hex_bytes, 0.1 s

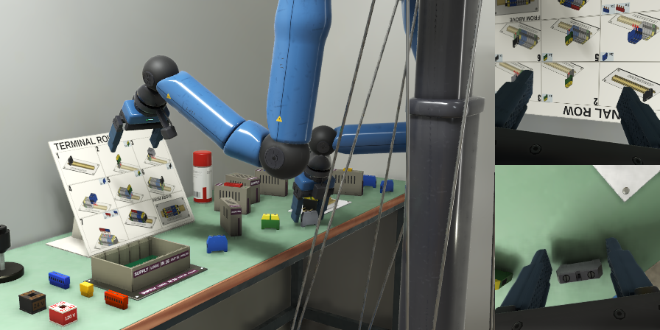R 160 463 1652, -13 94 32, 93 0 37, 62. L -263 243 1482, -37 74 56, -83 0 -55, 94. Base. Camera 490, 0 20 98, 100 0 0

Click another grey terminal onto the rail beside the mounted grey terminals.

800800800800800800C41800800800800800800000800800800
